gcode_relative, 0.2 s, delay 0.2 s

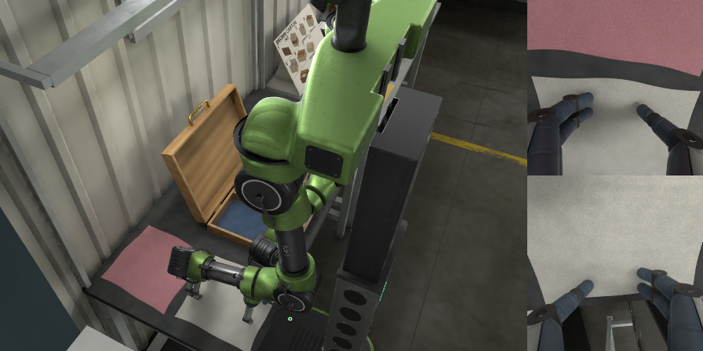R 151 177 26, 0 -2 -100, 0 -100 2, 59, tips 0 -39 145, 12 38 147, -12 38 147. L 343 175 26, 0 1 -100, 0 -100 -1, 59, tips 0 39 145, 12 -38 146, -12 -38 146. Base. Camera -185 785 1357, 31 -61 -73, -89 -45 0

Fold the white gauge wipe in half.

T1 G91 G1 X-0.7 Y-1.3 Z-4.3 A0.0 B0.0 C0.0 S59.9
T2 G91 G1 X0.2 Y-0.8 Z-4.5 A0.0 B0.0 C0.0 S59.7
